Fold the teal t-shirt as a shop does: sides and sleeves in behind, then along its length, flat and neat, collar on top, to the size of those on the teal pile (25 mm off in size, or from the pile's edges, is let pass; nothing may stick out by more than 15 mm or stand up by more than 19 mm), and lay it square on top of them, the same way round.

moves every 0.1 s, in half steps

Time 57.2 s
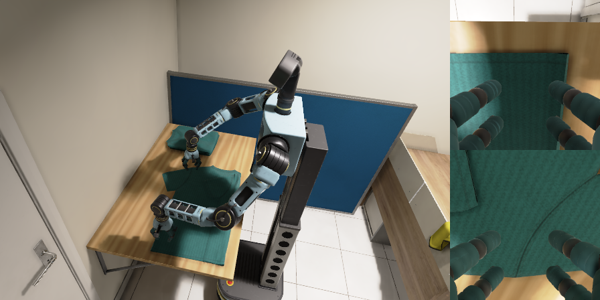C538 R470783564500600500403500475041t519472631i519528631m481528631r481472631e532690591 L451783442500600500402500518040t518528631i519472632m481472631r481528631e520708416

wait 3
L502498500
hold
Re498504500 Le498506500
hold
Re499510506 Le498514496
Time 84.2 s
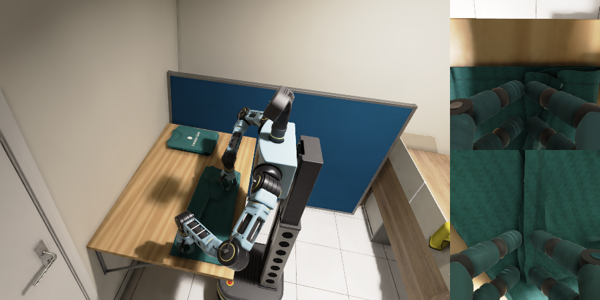C538 R526799543503600498420504560005t519490631i519511631m481510631r481488631e550715610 L477801437504600500402504518000t518506629i519493629m481493629r481507629e526722385

R441500513504514504500t500514493i500480490m500479489r500520490 L451498512499500506500t500503501
R443500513504514504500t500499501i500499501m500501501r500501501 L453498512
R449500512504514504500t500496502i500503502 L459500511501500506500
R461502509502512504500 L467502509
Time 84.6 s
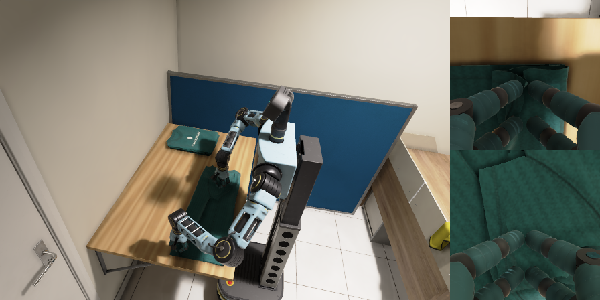C538 R516799545501600499425501567001t519491631i519509630m481508631r481491631e547715609 L468801439501600500402501518003t518510631i519490631m481490631r481509631e522725389

R473508506 L477508508502500504500
R484520503500504502500m500501500 L483516507
R490530503 L490526505
R494536501 L492528503
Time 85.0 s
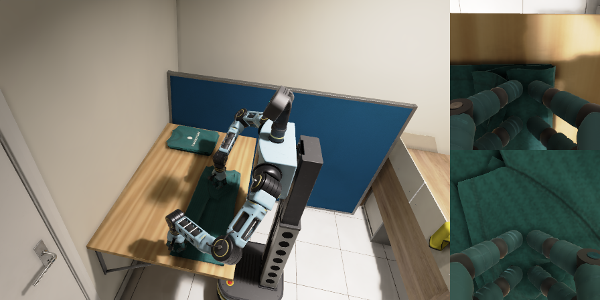C538 R513802546500600500427500569003t519490631i519509631m481510631r481490631e546716608 L465804440500600500402500518004t518510631i519490631m481490631r481510631e521726392

R500534500 L498528500
R507524493 L508520499
R515514487 L522512498
R522506482e493506493 L529504494
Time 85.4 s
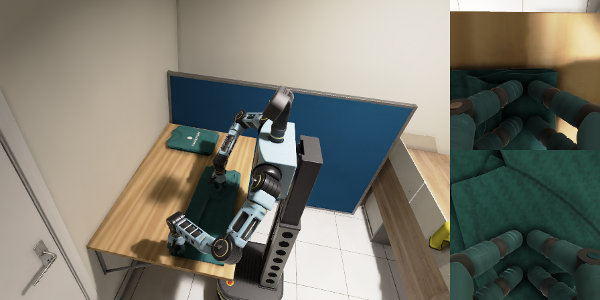C538 R514807544500600500427500569003t519490631i519509631m481510631r481490631e546719606 L467807440500600500402500518004t518510631i519490631m481490631r481510631e521728393

R524502478 L533500495
R524500478 L533500495
R524500478 L533500495
R524500480 L533500495
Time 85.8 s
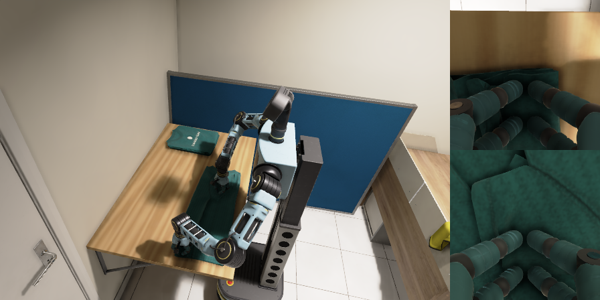C538 R518807541500600500427500569003t519490631i519510631m481510631r481490631e545720605 L472807439500600500402500518004t518510631i519490631m481490631r481510631e524727390

R524500480 L531498493
R526498478 L533500493
R526498478 L533500495
R524500478 L533500495
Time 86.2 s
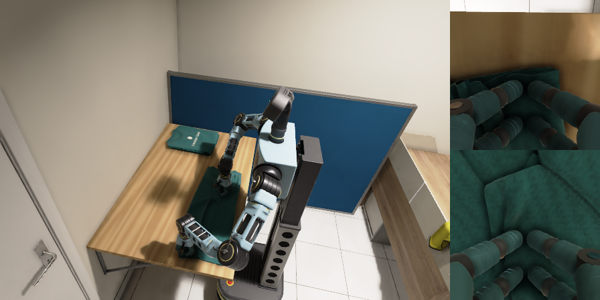C538 R522807537500600500427500569003t519490631i519510631m481510631r481490631e545721604 L477807438500600500402500518004t518510631i519490631m481490631r481510631e527725387

R524500478 L533500495
R524500478 L531498495
R524500478 L531498495
R524500480 L531498495
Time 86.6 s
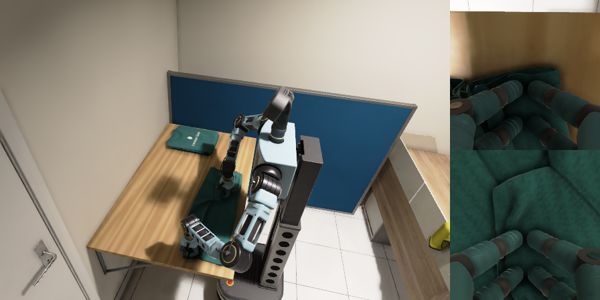C538 R525807533500600500427500568003t519490631i519510631m481510631r481490631e544724602 L482807437500600500402500518004t518510631i519490631m481490631r481510631e529724384

R522500482 L531500495
R517500487 L522500496
Rr500499499
R504500496
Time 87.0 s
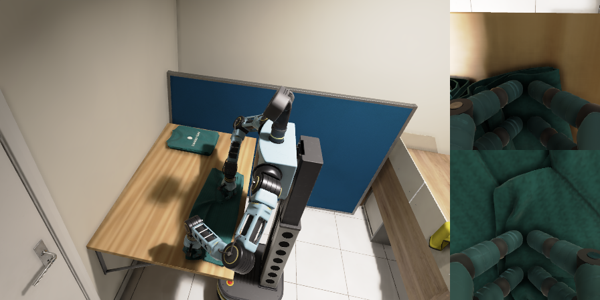C538 R528807531500600500427500569003t519490631i519510631m481510631r481490631e544725601 L485807436500600500402500518004t518510631i519490631m481490631r481510631e531722382

hold
Rr500499500
hold
Rr500500501
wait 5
L496500502
L490500503
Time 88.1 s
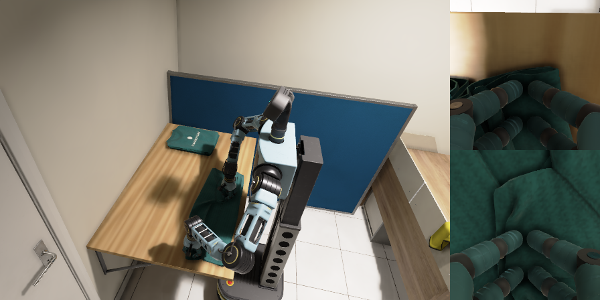C538 R528807531500600500427500569003t519490631i519510631m481510631r481491631e544725601 L485807436500600500402500518004t518510631i519490631m481490631r481510631e530722382

L484500503
L482498504
L478498504
L476500504
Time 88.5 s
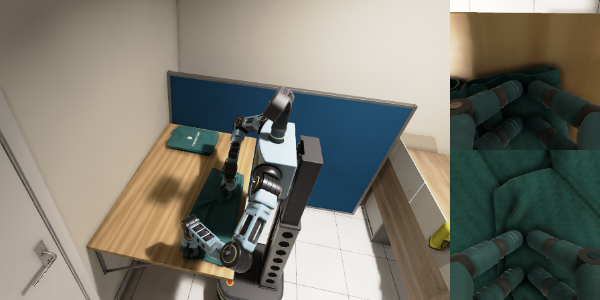C538 R528807531500600500427500569003t519490631i519510631m481510631r481491631e544725601 L481807437500600500402500518004t518510631i519490631m481490631r481510631e529724384

L474500504
L474500504
L474498504
L473498506
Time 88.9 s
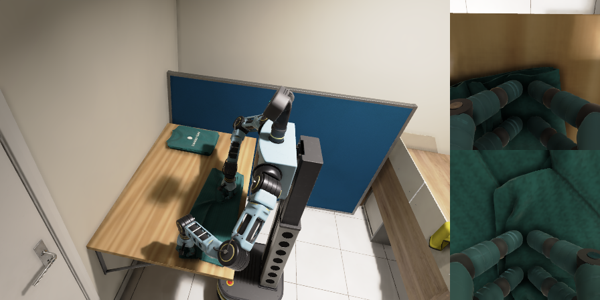C538 R528807531500600500427500569003t519490631i519510631m481510631r481491631e544725601 L476807438500600500402500518004t518510631i519490631m481490631r481510631e527725386

L474498504
L473500506
L474500504
L476500504
